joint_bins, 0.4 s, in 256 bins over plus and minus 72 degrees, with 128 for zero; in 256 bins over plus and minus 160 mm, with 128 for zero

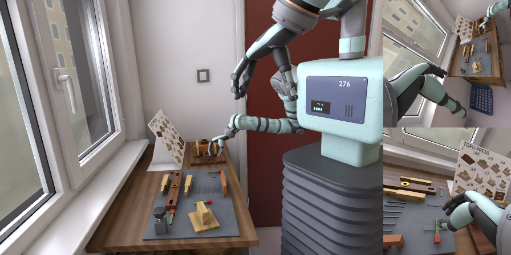R joints -36 15 34 130 52 -67 61, 229 -479 111, 38 25 -89, 56 -83 0, 22, tips 12 22 104, 18 58 106, 3 54 105. L joints 102 68 -68 91 147 -85 4, 479 139 494, 0 0 -100, -34 94 0, 81, tips 13 10 103, 18 -89 104, 3 -90 105. Torso joints 317. Base. Camera 772 461 557, -40 -88 -27, -90 43 -8

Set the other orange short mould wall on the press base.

129 137 106 127 145 138 102 68 128 128 128 128 128 128 128 128 128 128 128 128 128 128 128 128 255 128 128 128 128 128 128 128 128 128 128 128 128 128
